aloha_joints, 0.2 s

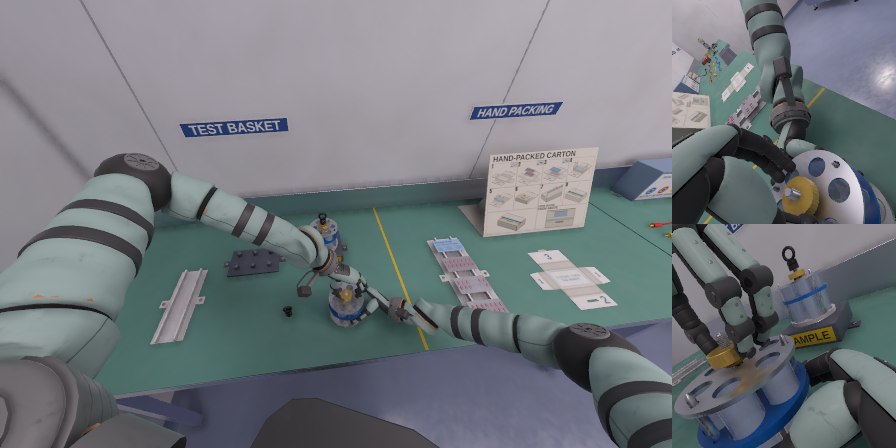R joints 60 28 -100 70 -133 -32 -71, 411 69 31, -46 82 -34, 87 49 0, 72, tips 12 -2 105, 17 87 105, 3 78 106. L joints 89 54 -110 112 77 -20 18, 409 77 105, -1 0 -100, -31 95 1, 40, tips 13 -13 104, 20 -65 106, 5 -66 106. Torso joints 304. Base. Camera 111 21 639, 70 19 -69, 25 -97 -2
[1.552, 0.938, -1.916, 1.947, 1.352, -0.350, 0.320, 0.49, 0.013, -0.013, 0.104, 0.020, -0.065, 0.106, 0.005, -0.066, 0.106, 1.048, 0.480, -1.748, 1.227, -2.317, -0.559, -1.235, 0.89, 0.012, -0.002, 0.105, 0.017, 0.087, 0.105, 0.003, 0.078, 0.106, 0.304, 0.000, 0.000, 0.000]

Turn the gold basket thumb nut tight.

[1.338, 0.974, -1.663, 2.062, 0.956, -0.721, 1.016, 0.49, 0.013, -0.013, 0.104, 0.020, -0.066, 0.106, 0.005, -0.067, 0.105, 1.051, 0.487, -1.744, 1.240, -2.318, -0.549, -1.244, 0.71, 0.015, 0.017, 0.106, 0.018, 0.083, 0.106, 0.003, 0.072, 0.105, 0.304, 0.000, 0.000, 0.000]
